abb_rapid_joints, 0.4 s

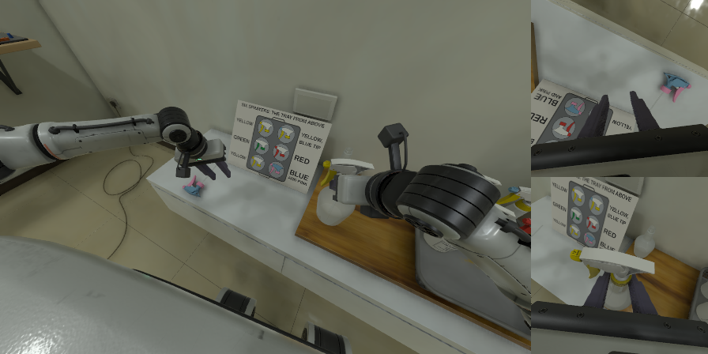R joints 52 28 -55 132 31 -102 57, 473 -67 655, 66 19 -73, 27 -96 -1, 36. L joints 75 68 -85 113 68 -68 -109, 492 310 542, 34 -5 -94, -36 92 -18, 44. Torso joints 32. Base. Camera 145 25 999, 63 21 -74, 32 -95 0
T_ROB_R: MoveAbsJ [51.7,28.2,-54.6,132.3,30.6,-102.2,56.6], vmax, fine, tool0;
T_ROB_R: g_MoveTo 36.4;
T_ROB_L: MoveAbsJ [74.6,67.7,-85.0,112.7,68.4,-68.0,-108.7], vmax, fine, tool0;
T_ROB_L: g_MoveTo 44.1;
Set_torso [32.0];
Set_base [0.0,0.0,0.0];

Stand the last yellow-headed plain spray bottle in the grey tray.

T_ROB_R: MoveAbsJ [51.0,44.4,-36.7,136.6,47.7,-101.2,49.6], vmax, fine, tool0;
T_ROB_R: g_MoveTo 30.2;
T_ROB_L: MoveAbsJ [64.8,83.2,-89.1,108.9,65.6,-40.5,-145.2], vmax, fine, tool0;
